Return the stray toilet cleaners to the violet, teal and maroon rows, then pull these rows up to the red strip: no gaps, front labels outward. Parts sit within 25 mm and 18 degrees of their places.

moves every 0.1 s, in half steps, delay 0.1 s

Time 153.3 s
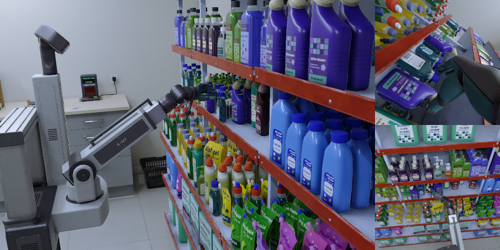C515 R537587700597514520480500598093t514493622i521601620m504602623r487602620l472599600e474590657

R513502468500492500500t501496499i500505498m500505499r500504499l500503498
R523502454500492500500t500496499i500505498m500505499r500506498l500505497
R540502436500492500500m500504499
R553502420500494500500t500497499l500502499
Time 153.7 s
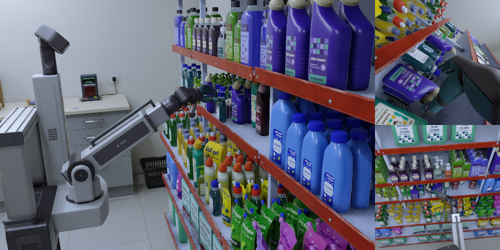C515 R542588691596514525474500597093t515489621i522606618m504607622r487607618l472603597e481590647

R563500416
R568500420500500500500
R569502422
R567502423500502500500
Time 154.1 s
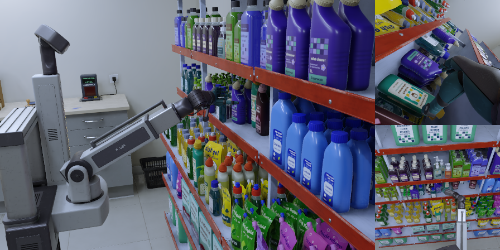C515 R556588673595514527473500596093t515488621i522606618m504607622r487608618l472604597e494590632

R564500425
R558500431
R551500446
R542502458
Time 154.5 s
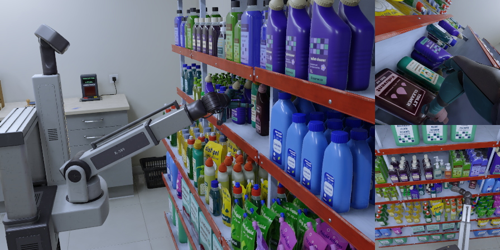C515 R569588658595513527473500596093t515488621i522606618m504607622r487608618l472604597e507589620

R524502478
hold
R503500501
hold
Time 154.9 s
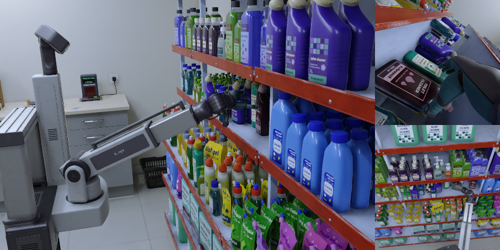C515 R572588655596514526473500596093t515488621i522606618m504607622r487608618l472604597e510589617

hold
R500500500
hold
R499500503
hold
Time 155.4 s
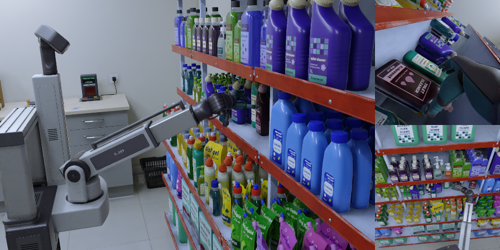C515 R571588656596514526474500596093t515488621i522606618m504607622r487608618l472604597e509589618

hold
hold
R516500487
R529500479
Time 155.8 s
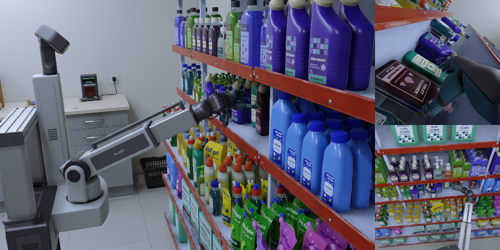C515 R573588654596514526474500596093t515488621i522606618m504607622r487608618l472604597e510589617

R536502482500498500500
R537502488
R534500494500498500500
R529500500500498500500
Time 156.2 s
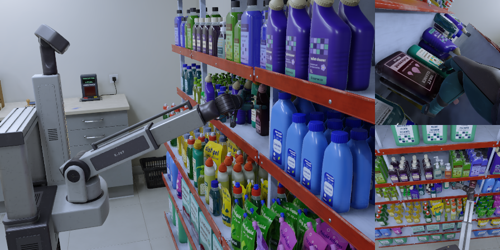C515 R580588652595514528472500596093t515488621i522606618m504607622r487608618l472604597e518588614

R518502502500498500500
hold
hold
Rt500501501i500496502m500497501r500499501l500497502
Rt500505501i500493502m500494501r500496501l500495503
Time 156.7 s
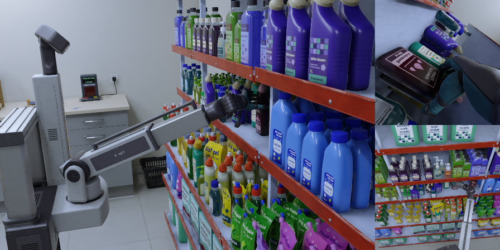C515 R582588653595513529471500596093t515488621i522606618m504607622r487608618l472604597e521588614

Rr500495501
Rm500495500r500495501l500497502
Ri500501500m500495500r500495500l500497502
Rt500503500m500495500r500494500l500497502
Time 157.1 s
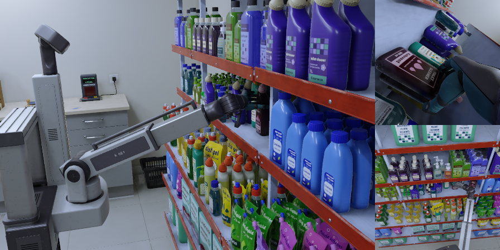C515 R582588653595513529471500596092t515493622i521600620m504600623r487602619l472598600e521588614

Rt500506500m500495500l500497502
Rt500506500i500499500m501500500r500495500l500496502
Rt500506500i500496501m500501500r500494500l500496502
Rt500505500i500499500m500501500r500499500l500496502
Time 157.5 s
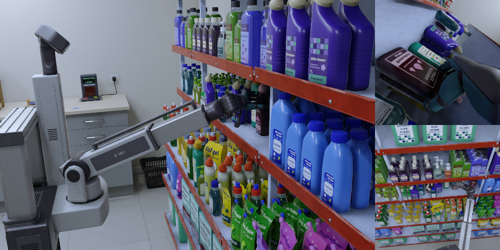C515 R582588653595513529471500596086t515498622i521600620m504599623r487597619l472594602e521588614

Rt499505500i500501500l501496502
Rt499504500l501496501
Rt500504500l500496501
Rt500504500i500499500l500497501
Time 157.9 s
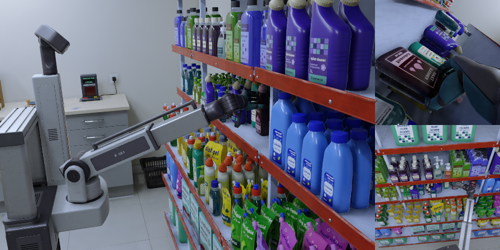C515 R582588653595513529471500596081t515504622i522600620m504600623r487598619l472588604e521588614

Rt500501500i500496501l500501500
Rt500498500l500505498
Ri500505498r500499501l500507497
Rt500512501i499500500m500496501l500507497
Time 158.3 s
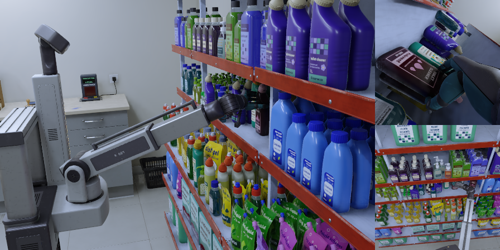C515 R582588653595513529471500596081t515503622i522599620m504600623r487598619l472592603e521588614

Rt501525498i499492502m500492501r501497501l500503499
Rt502534495i499485503m500488501r501495501l500507496
R502498499t502530495m500487501r501493501l500501500
R502494499m500486501l500501500
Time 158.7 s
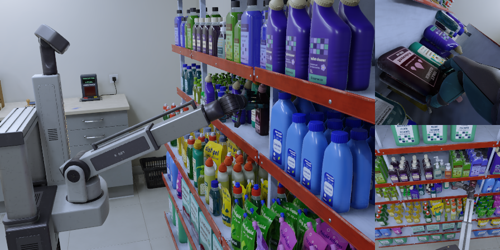C515 R582588653595514529471500596076t516509623i521599620m504600623r487599619l472598600e521588614

R502488499m500486500l500504498
Rl499500500
Rt497530494r500494501l500499501
Rt495530494l500499500
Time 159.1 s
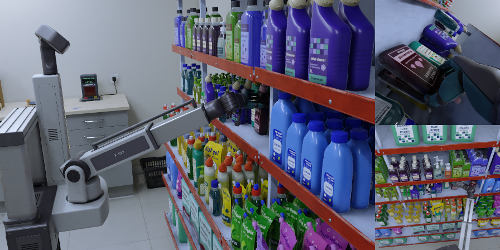C515 R582587653595514529471500596075t520508623i521599620m504599623r487597620l472599600e521587614

hold
R498496501t494530494i500487503m501487500l500499500
R493492507
R482488516t494530494r501494501l499500500
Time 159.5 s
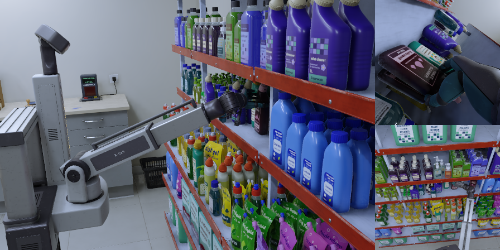C515 R581586654595514528471500596076t518508623i522599621m505599623r487598619l472597600e520586615

R470482527500498500500l500505497
R461472535500496500500
R458466539500494500500
R458468542500494500500
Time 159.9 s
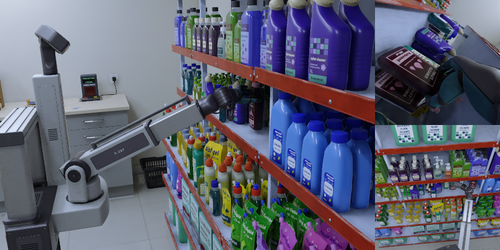C515 R574581661594514531469501595076t517508623i522598621m505599623r488598619l472602598e514582620

R450478552503494501500
R441490560502492499500
R432496563
R425498565500496500500
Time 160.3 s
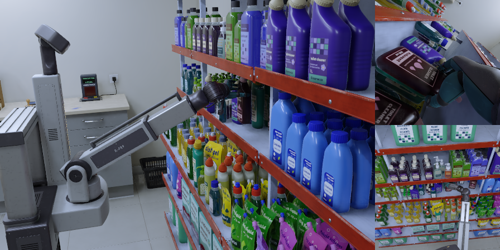C515 R561578674593514535465501594076t516508623i522598621m505599623r488598619l472602597e503581630

R424498566501496502500
R425496565
R428498566
R430498569t496531494i500489502m500488500l500501500
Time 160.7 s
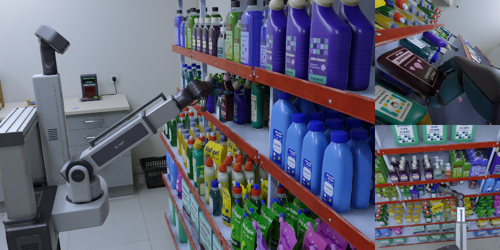C515 R541578691592514536464500593076t516508623i522598621m505599623r488598619l472602597e487582642

R436498575500500500500
R446496578500502500500
R460496585502504499500l500498501
R472498592502504499500
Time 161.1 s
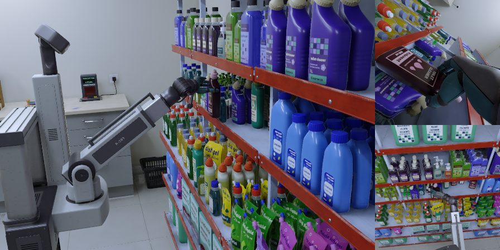C515 R531578707593514534466500594076t516508623i522599621m505599623r488598619l472603598e475582657

R484498594500504500500
R497498590500504500500l500501499
R514500581
R527498568
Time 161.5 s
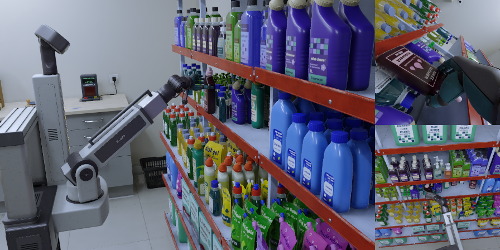C515 R530578729594514531469500595076t516508623i522599621m505599623r488598619l472602597e474582675

R541498552500498500500
R546500537500496500500
R540506522498494501500
R527514509
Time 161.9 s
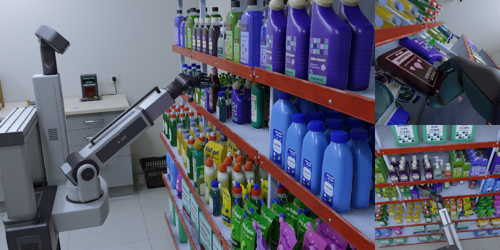C515 R538579737593515533467501594076t516508623i522599621m505599623r488598619l472603597e483581683

R514524500500498500500
R505530497
R501530497
R501526497
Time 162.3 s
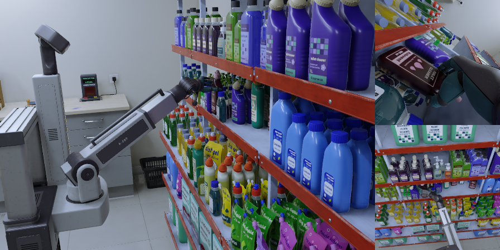C515 R540586737593515533466501594076t516508623i522599621m505599623r488598619l472603597e484586683

R501514497
R501504497t497523497i499492502m499490501r500495501
Rt499508500i500497501m500497501r500498500
Rt501500500i501500500m501500500r500501500
R503500498t500499500i500501500m501501500l500501499
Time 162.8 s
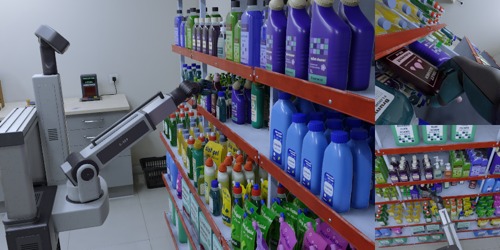C515 R539588737593515534466501594078t516506623i522599620m505600623r488599619l472603597e484588683

Ri500503499r500501500l500502499
Rt499500500i500504498m500501500r500501500l500502499
Rt500498500i500503498m500503500r500503500l500503498
Rt500492500i500510495m499506499r500504501l500506495
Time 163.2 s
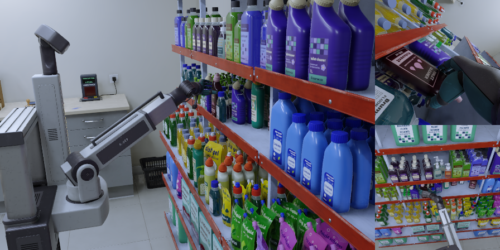C515 R539588737593515534466501594082t516505623i522603619m505601623r488600619l472605596e484588683

Rt500486499i499508495r500503500l500507495
Rr500503500l500504497
Ri499501499m499500500
Ri500499501m500498501r500501500l500499501
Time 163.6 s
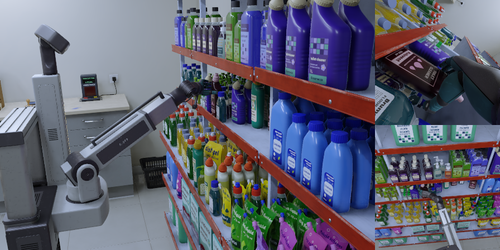C515 R539588737593515534466501594093t515492622i521611614m504606622r488605620l472611591e484588683

Rm500498501l500498502
Ri500498501
Rt499500500i500498501l500497502
Ri500497502l500497502
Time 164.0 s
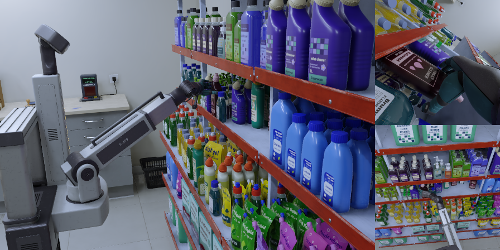C515 R539588737593515534466501594093t516490622i521609616m504605623r488605620l472609593e484588683

Ri500497502l500497502
Ri500497502l500498502
R504500495i500497502l500498502
Ri500497501l500497502
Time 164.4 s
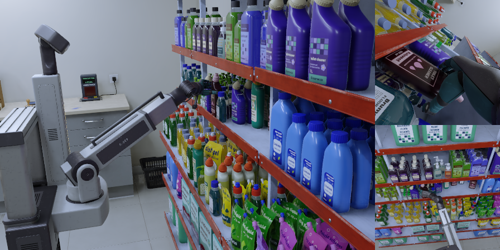C515 R540588737593515534466501594093t515491622i521606618m504604623r488605620l472606596e484588683

Rl500497502
Rl500497502
hold
R491498494
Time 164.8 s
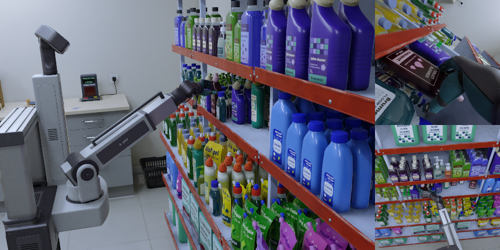C515 R540588737593515534466501594093t515491622i521603619m504604623r488605620l472602598e484588683

R469498485
R456498469500498500500t500501501m500499500r500499500
R458498453500496500500t500505501l500499500
R476498437501492502500t501500500i500501500
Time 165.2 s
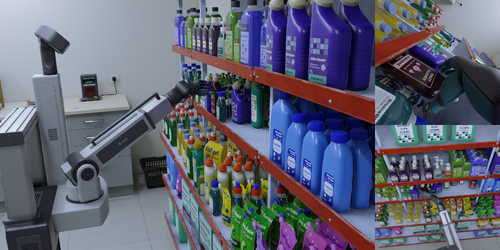C515 R532587732593515534465501594093t514491622i521603619m504604623r488604620l472601598e477589677

R498500420501486502500t501501500i500499501m500499500r500499500l500499501
R519500409502482499500t500506501i500497501m500497500r500499500l500499501
R540500403502478499500t500501500i500499500m500499500l500503499
R552500404501480502500i500498501m500499500r500499500l499500500
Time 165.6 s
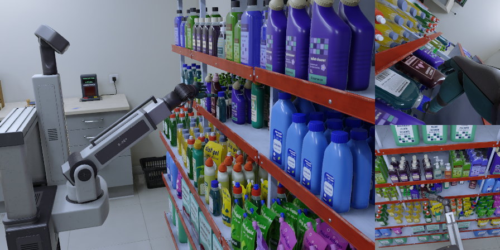C515 R533588712587514547452501588091t515496623i521601620m504602623r488603620l472601599e483589658

R559500407501486502500t500502500i500500501m500499500l500499501
R565502413500490500500t500499500i500502500m500499500l500499501
R571502418i500499500l500499501
R574500423t500498499
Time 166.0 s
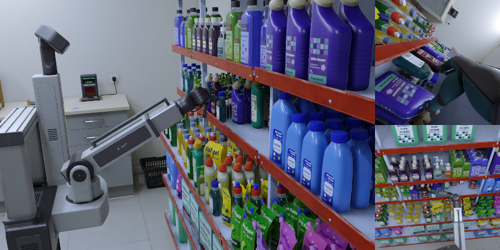C515 R547588693583514554445500584092t515495623i521602619m504601623r488602620l472600599e499589640

R578500426
R579500427
R577502428500502500500
R576502429500504500500
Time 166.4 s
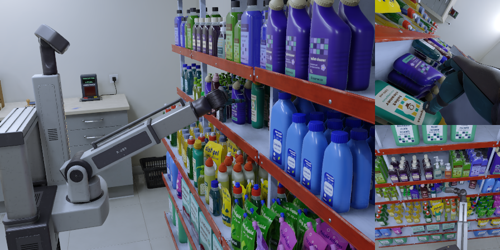C515 R562588679583514554445500584092t515494622i521600620m504601623r488602620l471600600e516588627

R573500429
R570500428500504500500
R565500431
R558500443
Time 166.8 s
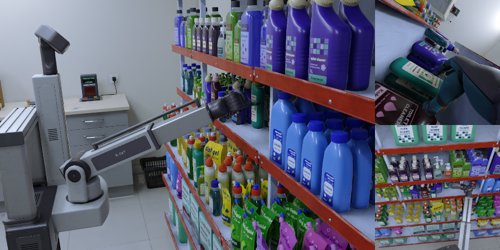C515 R579588662584514553447500585092t515494622i521600620m504601623r488602620l471600600e530587614

R554502458
R539502475
R518500491
hold
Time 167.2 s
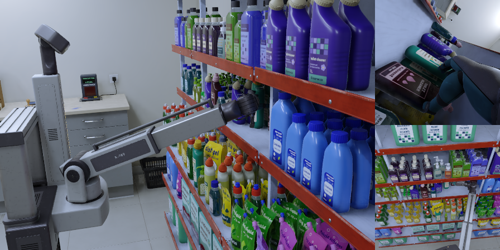C515 R588588655584514552447500585092t515494622i521600620m504601623r488602620l471600600e538587608

hold
hold
R500500500
R498500501
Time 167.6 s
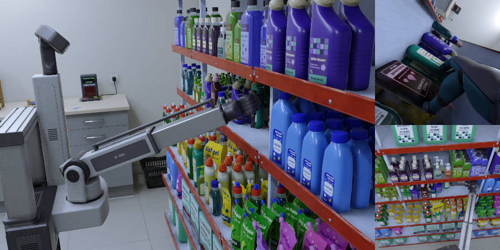C515 R587588655584514552447500585092t515494622i521600620m504601623r488602620l471600600e538587609

hold
hold
hold
R519500497
R536500493502502499500
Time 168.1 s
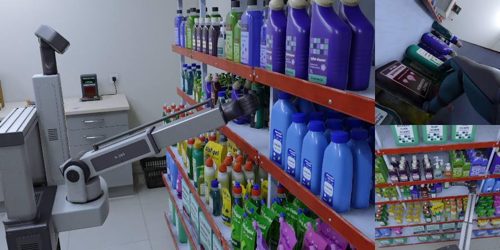C515 R588588656584514552447500585092t515494622i521600620m504601623r488602620l471600600e539587608

R542502499502500499500
R541500509500498500500
R538500514500498500500
R528500513500498500500
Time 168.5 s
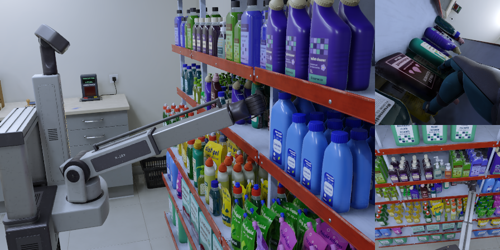C515 R597588656584514553447500585092t515494622i521600620m504601623r488602620l471600600e548587609

R514500507
hold
Rt500503500i500504499m500499500r500499500l500499501
Rt500506500i500501500m500495500r500496500l501497502
Rt500506500
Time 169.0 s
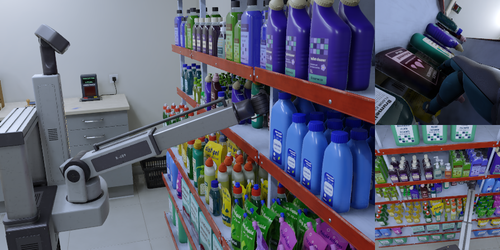C515 R599588658583514553446500584091t515495622i521602619m504601623r488602620l471599600e550587610

Rt500506500i500497501m500495500r500496500l500496502
Rt500505500m500495500r500497500l500496502
Rt500503500m499500500r500497500l500496502
Rt500499500i500498501r500497500l500496502
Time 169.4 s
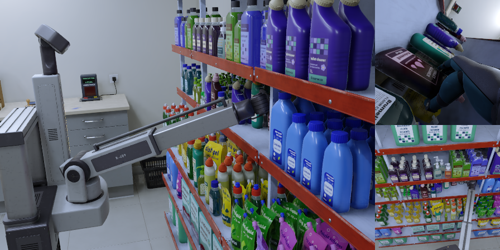C515 R599588658583514553446500584082t515501622i521600620m504596623r488596620l472594603e550587610

Ri500497501r500501500l500496502
Ri500497501l500496502
Ri500496501l500496501
Ri500495501r500501500l500496501
Rt500507501i500497501m501498500l500504499
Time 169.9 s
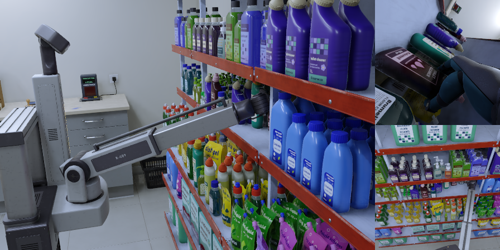C515 R599588658583514553446500584082t515500622i521596621m503597623r488598620l472587605e550587610

Rt500520500i500491502m501494500r500499500
Rt501533497i499485502m501491500r500497500
Rt502535496i499482502m500490500r500496501
R501494502t502535495i499480502m500488500
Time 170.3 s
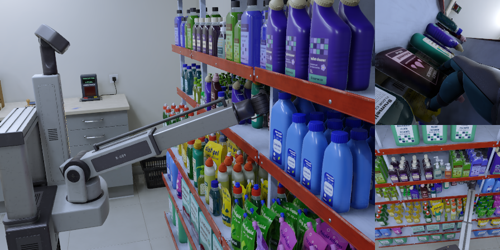C515 R599588658583514553446500584078t515503622i521596621m504596623r488596620l472592603e550587610

R501488502t502534495r500496500l500499500
Rr500498500
Rt498534495r500498500
Rr500497500
